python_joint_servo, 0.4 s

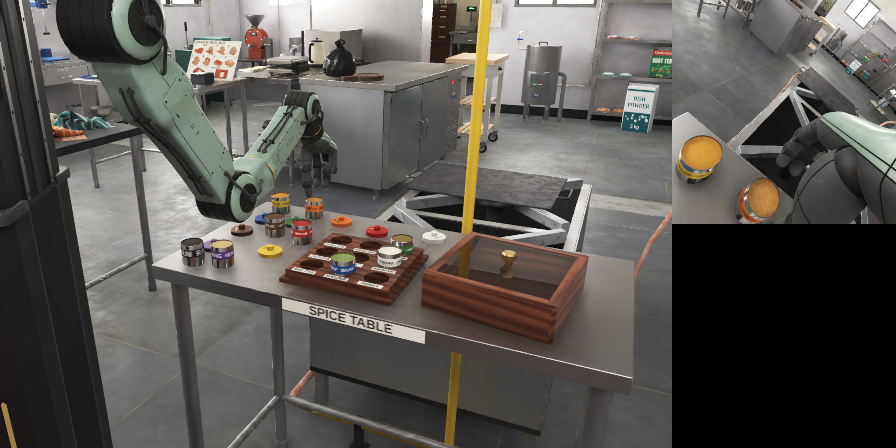R joints -61 31 87 2 -81 -4, 381 610 91, 0 -1 -100, 42 91 -1, 68, tips 20 12 148, 31 99 150, 8 100 150, -14 49 80. Torso joints 663. Base. Camera 331 -898 558, 7 93 -36, 100 -7 0
arm.servo_j([-1.071, 0.535, 1.517, 0.040, -1.416, -0.065])
arm.gripper.move(0.068)
arm.move_thumb(0.020, 0.012, 0.148)
arm.move_index(0.031, 0.099, 0.150)
arm.move_middle(0.008, 0.100, 0.150)
arm.move_ring(-0.014, 0.049, 0.080)
torso.move(0.663)
base.move(0.000, 0.000, 0.000)

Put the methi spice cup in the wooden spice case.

arm.servo_j([-1.081, 0.528, 1.488, 0.033, -1.373, -0.047])
arm.move_thumb(0.019, 0.013, 0.148)
